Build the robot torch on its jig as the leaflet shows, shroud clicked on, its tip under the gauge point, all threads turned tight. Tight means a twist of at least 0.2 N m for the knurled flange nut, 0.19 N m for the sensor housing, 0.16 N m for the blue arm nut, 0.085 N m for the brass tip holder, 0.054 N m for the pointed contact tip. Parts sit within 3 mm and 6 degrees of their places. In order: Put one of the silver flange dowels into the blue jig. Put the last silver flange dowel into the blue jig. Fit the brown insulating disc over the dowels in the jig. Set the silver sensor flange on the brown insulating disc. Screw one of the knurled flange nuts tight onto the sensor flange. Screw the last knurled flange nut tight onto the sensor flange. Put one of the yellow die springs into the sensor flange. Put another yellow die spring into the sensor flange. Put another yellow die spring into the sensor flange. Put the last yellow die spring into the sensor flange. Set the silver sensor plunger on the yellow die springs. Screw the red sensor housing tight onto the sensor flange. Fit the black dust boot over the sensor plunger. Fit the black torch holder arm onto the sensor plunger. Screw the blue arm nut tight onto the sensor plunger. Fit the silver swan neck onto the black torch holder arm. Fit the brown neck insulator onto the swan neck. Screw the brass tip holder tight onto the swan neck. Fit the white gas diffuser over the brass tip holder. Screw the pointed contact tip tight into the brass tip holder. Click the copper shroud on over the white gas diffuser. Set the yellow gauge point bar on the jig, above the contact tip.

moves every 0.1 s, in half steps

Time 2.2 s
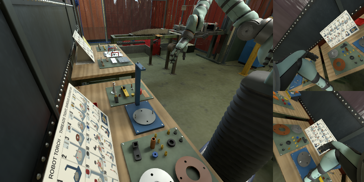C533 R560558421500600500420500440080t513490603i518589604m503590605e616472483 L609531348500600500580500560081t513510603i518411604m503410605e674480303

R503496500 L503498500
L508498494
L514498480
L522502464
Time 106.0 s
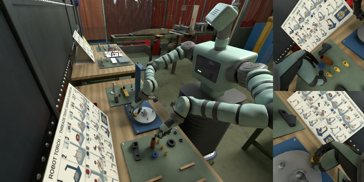C533 R502640401500600500407500463021t512524605i520557605m505556606e533595485 L537634353500600500587500550012t514478590i514444591m505463562e609562318

R502498501500542500500t502515495i499493498m499492496e511500465
R502498501500550500500t503525490i498486496m499486494
R502496501500552500500t505528487i498485495m499485493
R502496501500554500500t505528488i498485495m500485494
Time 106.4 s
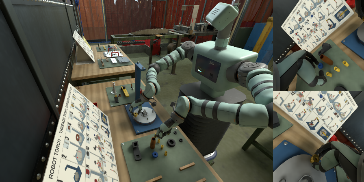C533 R502640401501600499400501500016t511526604i520556605m505554605e536596477 L537634353500600500587500550012t514478590i514444591m505463562e609562318

R502496501502554501500
R502496501502552501500
R502496501500552500500t507528487e522494448
R503496503500552500500
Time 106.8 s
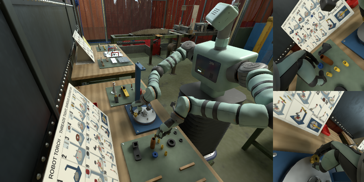C533 R502640401501600500406501534016t509526604i521554605m507555605e541596466 L537634353500600500587500550012t514478590i514444591m505463562e609562318

R503496503502552501500
R500496503500552500500t510528487
R502496504500550500500
R502496504502530501500
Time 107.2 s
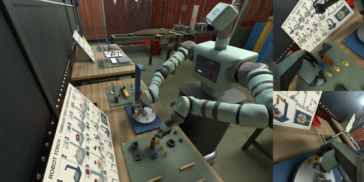C533 R502640400501600500428500569016t508526604i521554605m507555605e547593454 L537633353500600500587500550012t514478590i514444591m505463562e609562318

hold
R503496505499502502500t513529487m497484493
hold
R502496504
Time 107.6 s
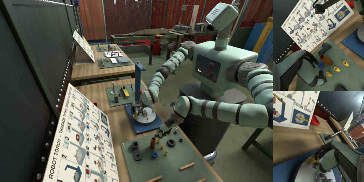C533 R502640400500600500429500570015t508526604i521554605m504553605e548593453 L537633353500600500587500550012t514478590i514444591m505463562e609562318

Rt514529486i496486495m500488494
Rt511522491i497490497m501491496
R502496504500498500500t504508498i499496499m500497499
R502496504500494500500t500499500i501500500m500501500
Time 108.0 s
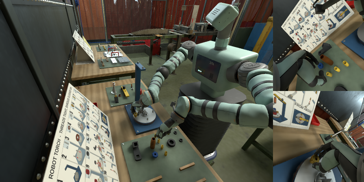C533 R502640400500600500428500570015t509525604i521555605m504553605e548593453 L537633353500600500587500550012t514478590i514444591m505463562e609562318

R500496503500492500500t499499500i500501500
R500496503498484499500t500499500i500502500m500502500
R500496503498452499500t500498500i500502500m500502500e471514551
R502496504500416500500t501494500i500506500m500506500
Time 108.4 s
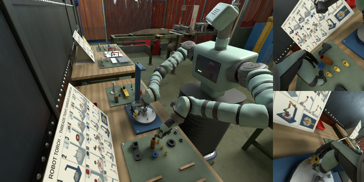C533 R501640400500600500412500547021t508522604i522557605m504556605e544595460 L537634353500600500587500550012t514478590i514444591m505463562e609562318

R503496505500400500500t503493500i499505500m501507500
R503496505500396500500t504495500i499503500m501505500e455494595
R503498503498394499500t503499500i499501500m501502500
R503498503498402499500t502500500i499500500m501500500
